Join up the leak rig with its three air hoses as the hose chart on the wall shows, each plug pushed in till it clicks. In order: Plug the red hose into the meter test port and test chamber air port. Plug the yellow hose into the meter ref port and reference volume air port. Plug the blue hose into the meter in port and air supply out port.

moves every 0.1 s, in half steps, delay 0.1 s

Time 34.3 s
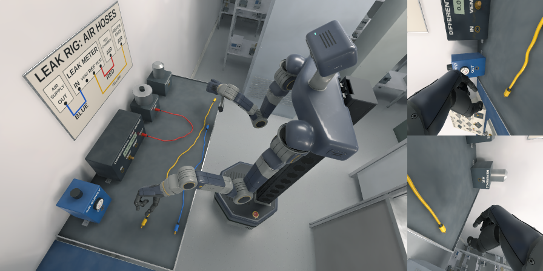C554 R539708484529564571408499539014t515526624i515567625m507543574r490540566l478539559e605724443 L457708299467565431590500457014t515474624i515433625m507457574r490460566l479461560e561715326

R509500504501508498500 L499498487500494500500
L502496497
R503500502
L503498502
hold
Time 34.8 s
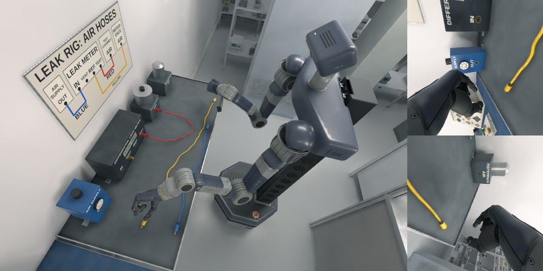C554 R539708484531564570409500541014t515526624i515567625m507543574r490540566l478539559e605724443 L457708298468565431591500459014t515474624i515433625m507457574r490460566l479461560e560715325

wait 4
R502500504
hold
L501496503
hold
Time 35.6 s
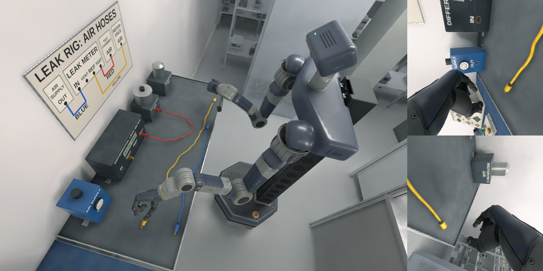C554 R539708484531564570409500541014t515526624i515567625m507543574r490540566l478539559e605724443 L457708298468565431591500459014t515474624i515433625m507457574r490460566l479461560e560715325

hold
R503514502 L503512502
R503530502 L503530502
R503554502 L504554505
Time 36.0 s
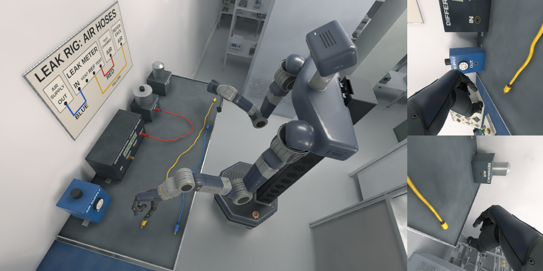C554 R539711485532564570409500541014t515526624i515567625m507543574r490540566l478539559e607724443 L457711298468565431591500459014t515474624i515433625m507457574r490460566l479461560e562715326

R503572502 L504572505498498499500
R505578503499498502500 L504576505
R504572501 L502570504
R503556499 L502554504
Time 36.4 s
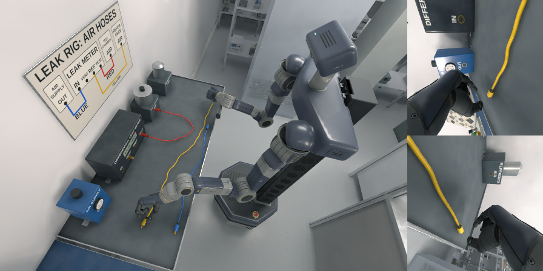C554 R540729485531564570408500540014t515526624i515567625m507543574r490540566l478539559e618726446 L457729299470564430591499460014t515474624i515433625m507457574r490460566l479461560e567719330

R502538501 L502538501
R502522501 L502522501
R502510501 L503510499
hold
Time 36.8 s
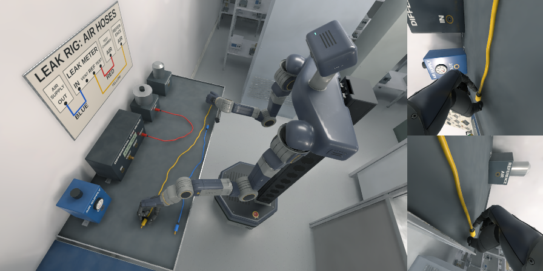C554 R540733485530564570408500540014t515526624i515567625m507543574r490540566l478539559e620726447 L457733299469564430591499459014t515474624i515433625m507457574r490460566l479461560e569720331

hold
hold
Rt501500500
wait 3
R502502501
Rt501503500i500497500 Lt500496500i500503500
Rt501504500i500496500 Lt500495500i500504500
Lt500495500i500504500
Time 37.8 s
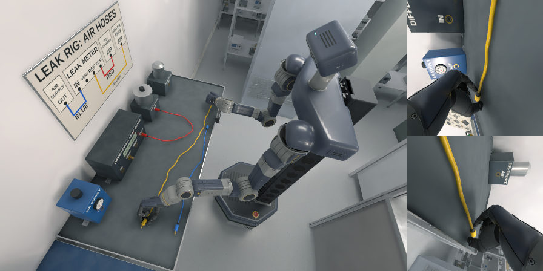C554 R540733485530564570408500540013t514527624i515567625m507543574r490540566l478539559e620726447 L457733299469564430591499459012t515472624i515434625m507457574r490460566l479461560e569720331

Rt501504500i501495500 Lt500496500i500504500
Rt501504500 Lt500496500i501504500
Rt501504500i501495500 Lt500496500i501504500
Rt501504500i501494500 Lt500496500i501505500
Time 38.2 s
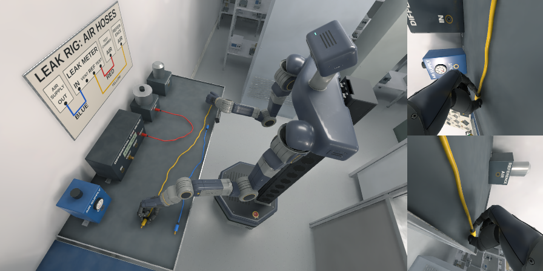C554 R540733485530564570408499540006t515532624i515563626m507543574r490540566l478539559e620726447 L457733299469564430591499459004t515467625i516439626m507457574r490460566l479461560e569720331

Rt501504500i501494500 Lt500496499i500504499
Rt500504500i501493499 Lt501485495i502514495m500500498r500500498l500500498
Rt500504499i501492498 Lt503475489i504524489m500500497r500500497l501500497
Rt502515495i503482494m500500498r500501498l501501498 Lt503473488i505526488m500500497
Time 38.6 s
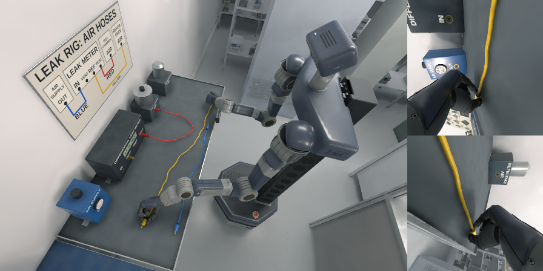C554 R539733485530564570408499540003t515534625i515561626m507543574r490540566l478539559e620726447 L457733299469564430591499459001t515465624i516440625m507456573r490460565l478461559e569720331

Rt503525490i505473488m500500497r500500497 Lt504473488i505527487m500500497r500500497l501499497
Rt504527488i506471486m500500497l501501497 Lm500500497r500500497
Rt504528488i506470486m500500497r500500497 Lm500500497l500500498
Ri506470486m500500497r500500497l500500498 Lm500500497r500500497l500500498
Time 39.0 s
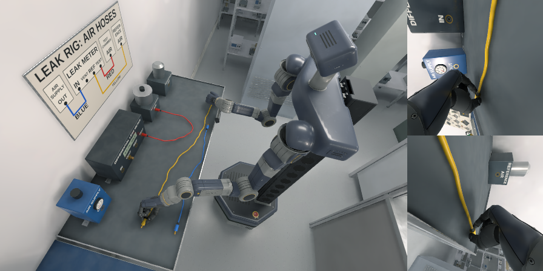C554 R539733485530564570408499540001t515536624i516559626m507544570r490540563l479540556e620726447 L457733299469564430591499459000t515464624i516441625m507456569r490460561l479460555e569720331

Rm500500497l500500498
Rm500500497r500500497l500500498 Lm500500497r500499497l500499498
R504502501
R504492501498494499500m500500497r500501497l500501498 L502490501499502502500m500500497r500499498l500499498
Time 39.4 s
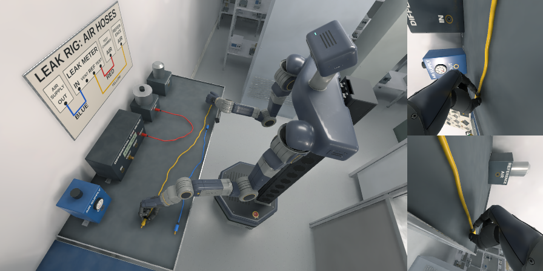C554 R540733485530564570408499540001t515536624i516559626m507544567r490540559l479540554e620726447 L457733299469564430591499459000t515464624i516441625m507456565r490459558l478459553e569720331

R504480501498488499500 L503478502499508502500
R502462501498480499500t503525490i505474488m500500497r500501498l500501498 L506464502500514500500
R496452502498472499500t502517494i503482493r500501498l500501498 L506454506501520498500m500499499r499499499l500499499
R487454506500466500500t502513496i503485495m500501498 L506454520500526500500
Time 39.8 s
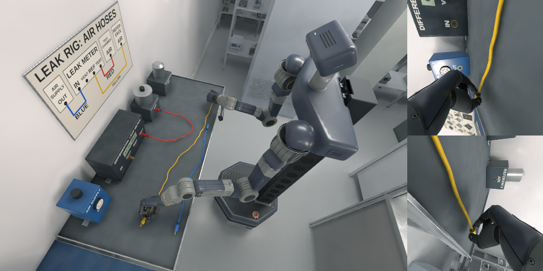C554 R539726485521565573404501526001t515535624i516559626m507544564r490541557l478541552e622726448 L458727300463564433587499451001t515464624i516441625m507456564r490459557l478459551e569719329

R477464509500464500500r500501499 L505460537500528500500
R469472511499464502500t502515495i503484494r500502499 L503470554501528498500
R465478513497464501500t502518493i502481492 L501476565501530498500
R465482513498462499500t503521492i503478491 L503480569501532498500
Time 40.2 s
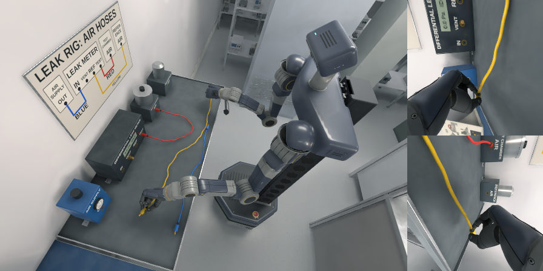C554 R531720487500566575400501499002t515535624i516559626m507545563r490543556l478542551e622726447 L457720311449565443574499433001t515464624i516441625m507455563r490458556l478458551e569719327

R465482513500462500500t503524491i505476490 L503480569500530500500
R465480513499462502500t503526489i505473488 L501478568500530500500
R462480514497462501500t504529487i505471486 L500480569501532498500
R459484516498462499500 L499482571501532498500
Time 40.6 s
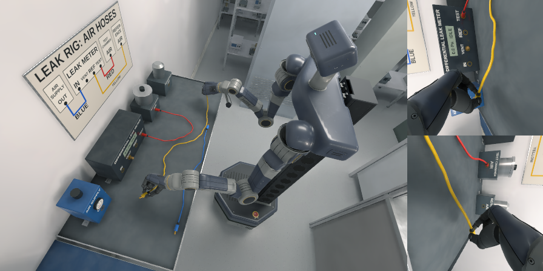C554 R522716490479566572404501471001t515535624i516559626m507545563r490543555l478542551e616726446 L457716326438565456556499417001t515464624i516441625m507455563r490458556l478458551e567718326

R456486516500462500500 L500484574501530498500
R453488517499464502500e438492500 L498484575503530499500
R450490518497464501500e432486506 L496488576503532499500
R449490517498462499500e428482515 L496490576501532498500
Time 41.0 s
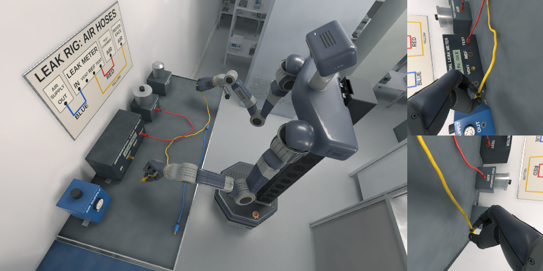C554 R511713493461567563416501446001t515536624i516559626m507545563r490543555l478542551e602724447 L456713343430566473536499407001t515464624i516441625m507455563r490458556l478458551e563716326

R448490521500462500500 L496488576500530500500
R446490520499462502500 L495488578500530500500
R446490520497462501500 L495490578501532498500
R446490520498462499500 L495488578501532498500
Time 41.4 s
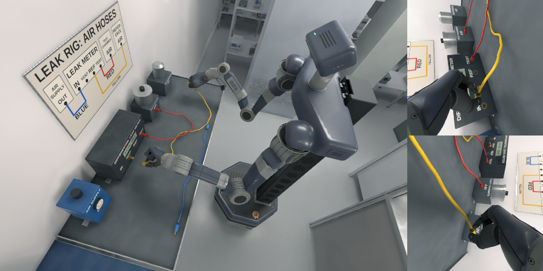C554 R498711497445568549434501425001t515536624i516559626m507545563r490543555l478542551e587718453 L454711361426567490513499401001t515464624i516441625m507455563r490458556l478458551e557713326

R449490519500464500500 L495488578501530498500
R449490519500464500500 L494490575500530500500e461474501
R452494519497464501500 L494494568502530501500
R461502515497464501500 L492502549503530499500
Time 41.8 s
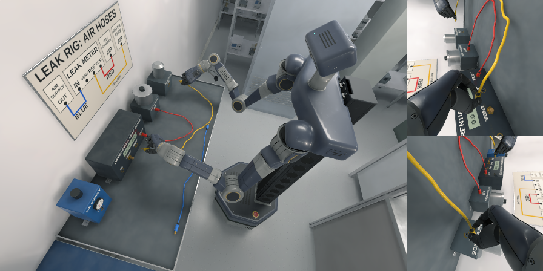C554 R486710501434568531457500410001t515536624i516559626m507545563r490543555l478542551e575709463 L452709377426567507490499400001t515464624i516441625m507455563r490458556l478458551e549708326

R472510513500466500500 L490508534501528498500
R483512508500476500500t502521492i504478491 L492510516500520500500
R493508503499484502500t501513496i502485495 L495510504502514501500
R500504500
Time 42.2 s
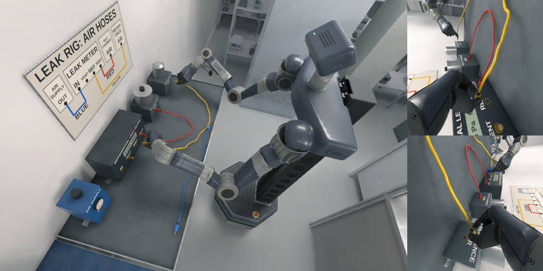C554 R481713502429568517477499403002t515535624i516559626m507545563r490543555l478542551e570702470 L450712383429567520474500404001t515464624i516441625m507455563r490458556l478458551e544704327

R503500499500498500500 L501500498
hold
hold
hold
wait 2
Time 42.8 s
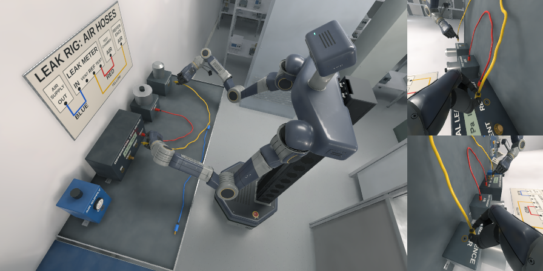C554 R481713502429568517477499403002t515535625i516559626m507545563r490543555l478542551e570702470 L450712383429567520474500404001t515464624i516441625m507455563r490458556l478458551e544704327

R501498498 L504500498
hold
hold
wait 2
R503500499 L500500500498500499500
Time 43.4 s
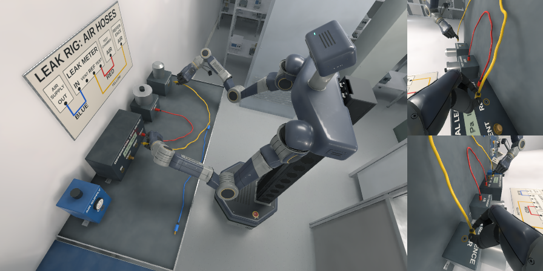C554 R481713502429568517477499403002t515535625i516559626m507545563r490543555l478542551e570702470 L450712382429567520474500404001t515464624i516441625m507455563r490458556l478458551e544704327

R499506502 L497508501
R495512504 L494518498
R490520508 L489526498501502498500
R487528508 L484528499
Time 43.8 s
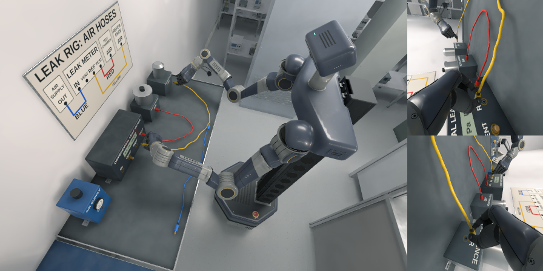C554 R479717503429568517477499403002t515535625i516559626m507545563r490543555l478542551e570702471 L448717382430568520473500404001t515464624i516441625m507455563r490458556l478458551e544704328

R486528507 L483526501
R487522506502500501500 L484524502498500499500
R488514504 L488516504
R490508501 L490508505
